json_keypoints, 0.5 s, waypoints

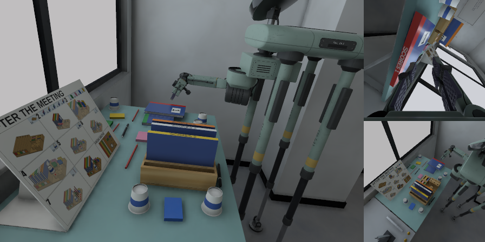R 544 -283 865, 19 95 -23, -45 29 84, 36. Base. Camera 460 983 1269, 1 -91 -41, -99 -6 10
{"arm": {"points": [521.0, -397.5, 892.7, 556.1, -291.1, 841.5, 531.0, -274.7, 888.5]}, "base": [0.0, 0.0, 0.000]}

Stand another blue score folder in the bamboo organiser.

{"arm": {"points": [500.4, -413.6, 817.3, 549.2, -304.7, 786.5, 544.6, -301.2, 841.9]}, "base": [-0.1, 0.1, 0.000]}
